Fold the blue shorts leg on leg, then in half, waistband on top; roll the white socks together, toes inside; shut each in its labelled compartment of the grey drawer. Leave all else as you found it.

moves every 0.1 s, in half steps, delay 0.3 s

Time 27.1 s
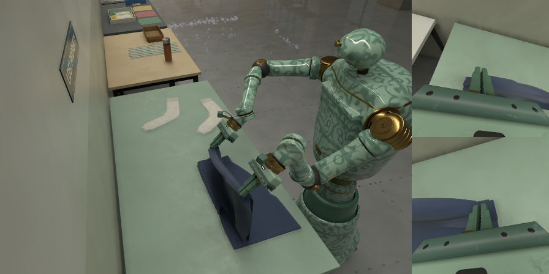C538 R498708492431569478469500595005e562650568 L521679397431569479470499595003e593700432

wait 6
R490502498 L508510500499500501500
R482504495500500503500 L514522504498500504500
R479504492 L517526504497498506500
R481504491498500504500 L520528504497498506500
R482504492 L519530507497500506500
R483504493 L519530507498500507500
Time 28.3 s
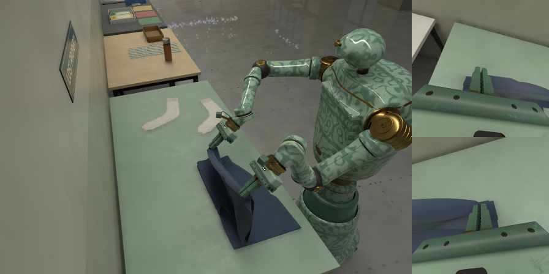C538 R496709492431568478469500595005e562650567 L522681398430568478470499595003e596703432

R489504494498500504500 L522530507498500507500
R493506495 L522532507497500506500
R496506498500500503500 L524532508497500506500
R500506500500500503500 L524530508497502508500
R501506501 L524530508497502508500
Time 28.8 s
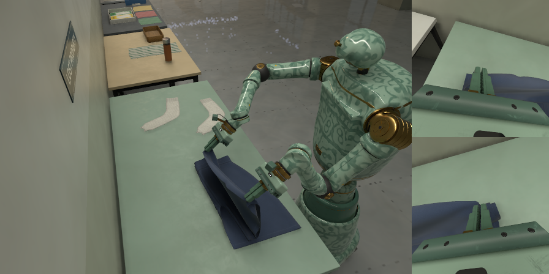C538 R492711489429566477469500595005e562653564 L528690400426563476469500595003e609712430

R501506501498500504500 L525530510498500507500
R500506500 L525530510498500507500e566518486
R500506500 L525530510497500508500e567516482
R500506500499500501500 L526528508498500510500e566514489
R501506501500500503500e499500499 L526526508500500508500e561510493
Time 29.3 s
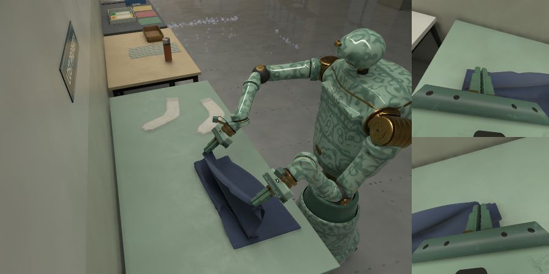C538 R491713489427564476469500595005e562655563 L534699402422557474469500595003e625720428

R501506501500502503500e497488494 L525524510498502507500e558504496
R503506500e496480490 L524524508497502506500e555502496
R503506500500500503500e496478490 L522524507497500506500
R501506501e496478490 L522520507498500507500
Re497486494 L515510505
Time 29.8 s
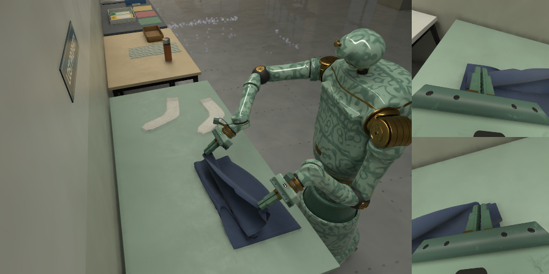C538 R491715489426563476469500595005e562655563 L541707404418550473469500595003e643723425

hold
hold
hold
hold
hold
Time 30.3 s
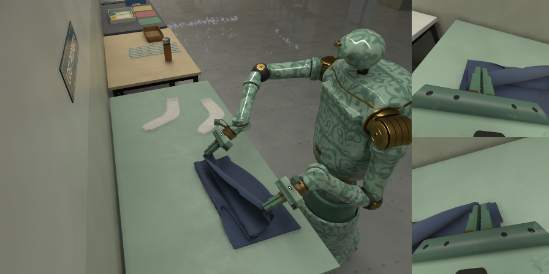C538 R491716489425562476469500595005e561651561 L545711406416547473469500595003e653723425

hold
R497498500 L492488497500500497500
R496496498 L483474493
R496496498 L479470492502498496500
R496494498499500499500 L478470493502498496500
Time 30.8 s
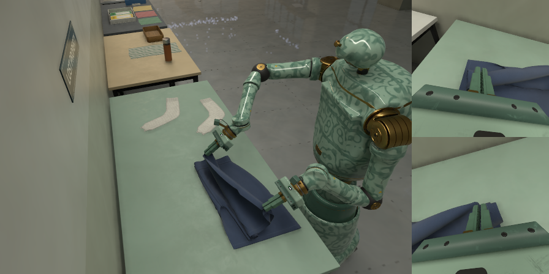C538 R491716489425562476469500595005e561651561 L545711405416547473469500595003e653723425

R494494500 L476468492500500494500
R494496500 L475468490500500494500
R494496497501500499500 L475468490502500496500
R494496497 L475468490502498496500
R493496498 L472470490502498496500
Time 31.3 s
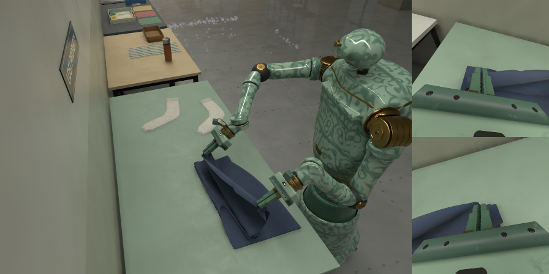C538 R489715489426562475469501595005e561651560 L538702403418551473469500595003e639723426

R493496498 L471470491500500494500
R493496498500502497500 L469472490500500494500
R493494498 L468472488502500496500
R493494498 L468474488502500496500
R492494497 L465474488502498496500
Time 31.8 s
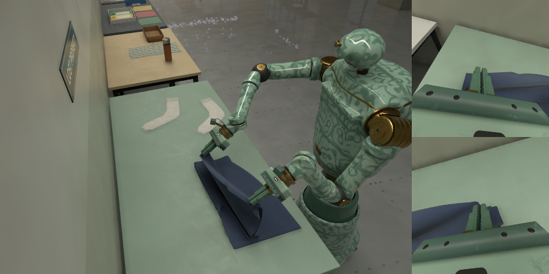C538 R487715488426563476469500595005e561650559 L530694401421555474469501595003e622719427

R489494497 L461474487
R489494497 L457474485500500497500
R489494497 L451474482
R486494496 L449474482
R485494495 L449476482500500500500e463464474
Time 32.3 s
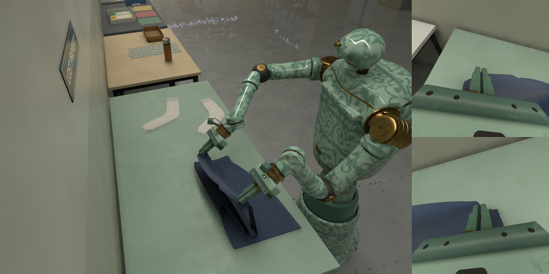C538 R485713487427564476469500595005e561650556 L521688398423558474468500595003e607712426

R486496496 L450478480501500499500e463462474
R487496498 L453478481e464464478
R489496497 L456480484500498500500e470466481
R489494497 L461482487499498499500
R492496497 L470484487
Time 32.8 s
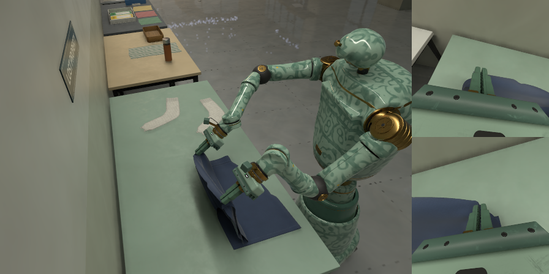C538 R481712486427564476469501595005e561650553 L505682393424560475469500595003e595701420

R494498500 L477488489500500500500
R496498501 L485492492500500500500
R500498503 L499496496
R507498505 L511498501
R514500506 L525502504
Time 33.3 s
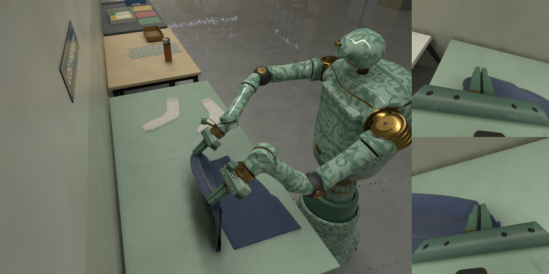C538 R478711485427564476469501595005e561650551 L495678390425562476469500595003e588693417

R521502508 L536506508
R523504511 L545510511
R523504511 L546510512
R517502507 L531506507
hold
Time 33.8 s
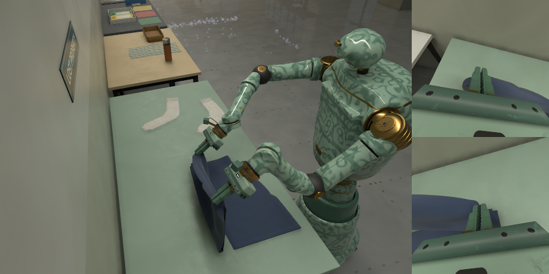C538 R480712485427564476469501595005e561650553 L499679391425561475469500595003e590695418

R501500501
hold
hold
hold
hold
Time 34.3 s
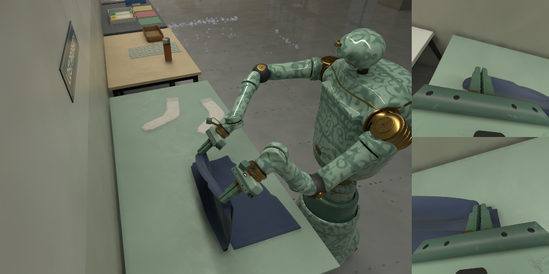C538 R484713487427564476469501595005e561649555 L505680392425562475469500595003e593699421

R503500503 L511508503
R507502505501500499500 L519516507
R510504505 L522518507
R508502503 L524520505499500501500
R507502505 L525522507
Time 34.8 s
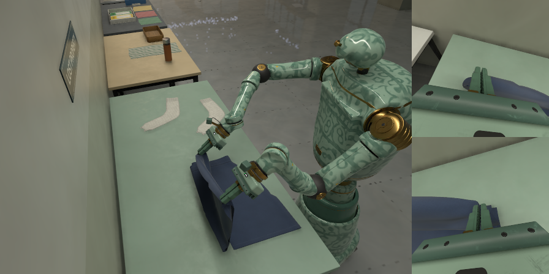C538 R484713487427564476469501595005e561649556 L506682393425562475469500595003e594700421

R507502505503500500500 L524522508
R508502503 L525520510500502503500
R508502503500500500500 L525522510
R508500503 L525524507498500504500
R507500502 L526524508
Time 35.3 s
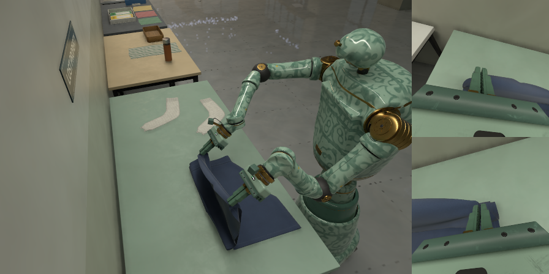C538 R486714488427565477469499595005e561649557 L513688395424560475469500595003e601706423

R507500502 L528524510498500504500
R508502503 L526524508
R508500503 L526524508500500503500
R507500502 L528524510498500504500e544520495
R507500502 L528524510e547520493
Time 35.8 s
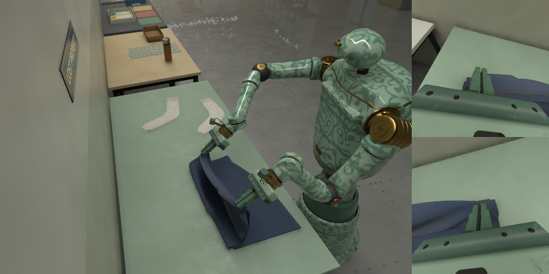C538 R488715488427565477469500595005e561649558 L520695397422557474469500595003e611713424

R508502503 L529524509500500503500e545516497
R508502503 L528522510498500504500e547516501
R508502503 L528520510498500504500
R507500502 L528520510498502504500
R507500502 L529520509498502504500
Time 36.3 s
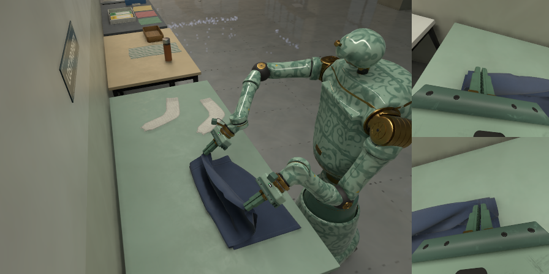C538 R490715489427565477469500595005e561649559 L527701400420555474469500595003e624719423

R508502503 L529520509498500504500
R508502503 L529518511
R507502502 L528518510500500503500
R507502502 L526518508498500504500
R507502502 L526516508498500504500
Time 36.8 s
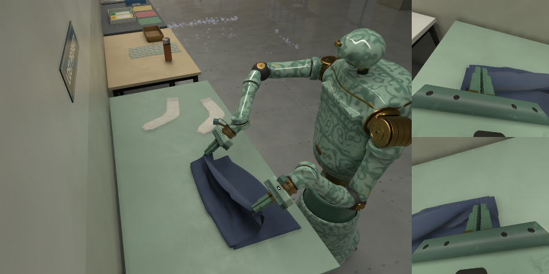C538 R492716490427565477469500595005e561649561 L535707402418551473469501595003e637722424

R507502505 L526514508
R507502505 L526514508500500503500
R506502503 L524514508
L515506505499500501500
hold
